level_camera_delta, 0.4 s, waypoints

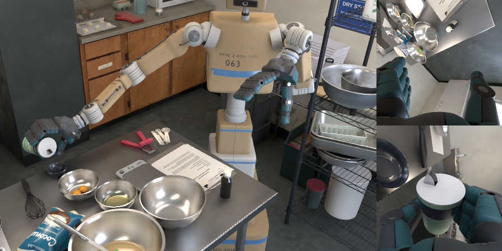R -600 1019 1455, -79 32 -53, -33 -94 -7, 72, tips 0 -52 180, 43 46 183, 14 46 183, -14 46 183, -43 46 183. L 290 701 1280, -43 77 -47, 86 50 3, 156, tips 0 97 180, 43 -93 183, 14 -93 183, -14 -93 183, -43 -93 183. Camera 1113, 2 53 85, 100 -3 0

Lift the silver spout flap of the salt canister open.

R506490496537500542485t500520498i500492499m500490499r500489498l500489499 L500500500500500500500t500500499i500500500m500500500r500500500l500500500
